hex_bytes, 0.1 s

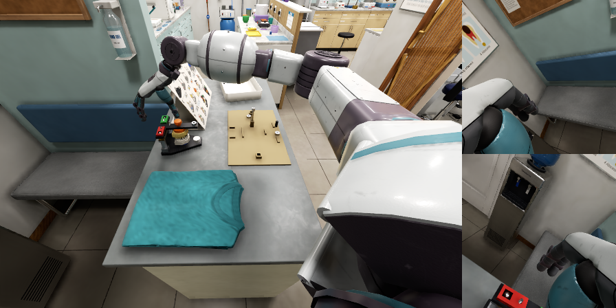R -285 393 607, 0 100 0, -100 0 -8, 110, tips 22 -7 153, 33 122 155, 9 126 154. L -563 105 208, 0 100 0, 73 0 -68, 119, tips 22 14 152, 30 -130 154, 6 -130 154. Base. Head -47 45. Camera 571, 0 71 70, 100 0 0

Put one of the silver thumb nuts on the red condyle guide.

7F56F17EB80080080038F7FF82A8057FF7D78048007D0803800800800800800800000800800800800800800800800800800800800800800
